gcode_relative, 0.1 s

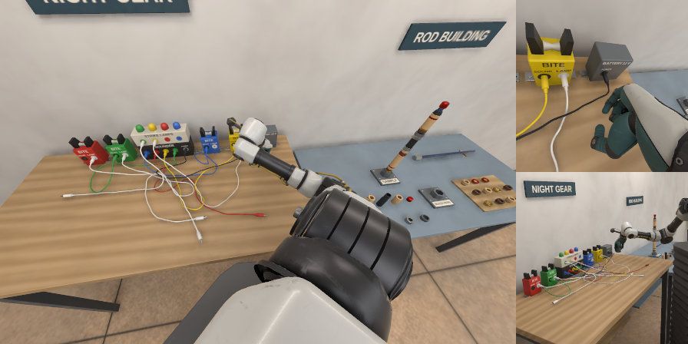R 408 -504 69, 15 14 -98, 11 -99 -13, 11, tips 17 28 106, 17 66 108, 7 43 74, -10 40 66, -21 38 59. Base. Head -51 49. Camera 48 -67 627, 40 -51 -76, -78 -62 1

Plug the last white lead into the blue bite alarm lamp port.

G91 G1 X-0.7 Y11.1 Z-0.2 A1.1 B1.1 C6.8 S11.2
